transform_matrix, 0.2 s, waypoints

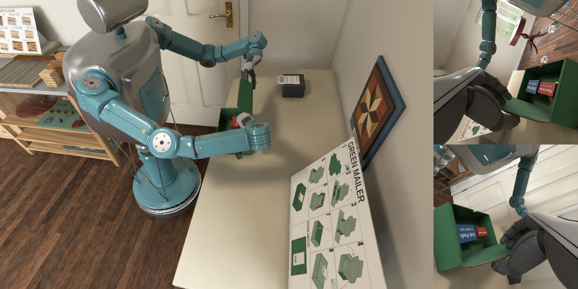R 583 -116 921, 13 49 -86, -61 72 32, 32, tips 15 24 124, 21 70 125, 4 71 125. L 554 154 922, 25 -47 -85, 41 84 -35, 29, tips 15 -25 124, 21 -69 125, 4 -70 125. Base. Camera 665 -751 1561, -22 63 -74, 97 23 -10
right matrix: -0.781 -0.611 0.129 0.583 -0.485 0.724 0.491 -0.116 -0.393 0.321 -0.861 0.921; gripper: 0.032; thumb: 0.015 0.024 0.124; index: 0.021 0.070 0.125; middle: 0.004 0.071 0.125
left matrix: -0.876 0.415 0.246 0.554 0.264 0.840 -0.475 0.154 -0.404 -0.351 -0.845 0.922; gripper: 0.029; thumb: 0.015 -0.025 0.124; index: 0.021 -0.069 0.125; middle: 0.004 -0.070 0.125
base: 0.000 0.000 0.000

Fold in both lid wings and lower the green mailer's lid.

right matrix: -0.856 -0.458 0.241 0.573 -0.273 0.794 0.543 -0.117 -0.440 0.399 -0.805 0.921; gripper: 0.028; thumb: 0.016 0.029 0.123; index: 0.021 0.067 0.124; middle: 0.004 0.069 0.125
left matrix: -0.889 0.300 0.346 0.546 0.101 0.866 -0.490 0.152 -0.446 -0.400 -0.800 0.922; thumb: 0.016 -0.025 0.125; middle: 0.004 -0.070 0.126
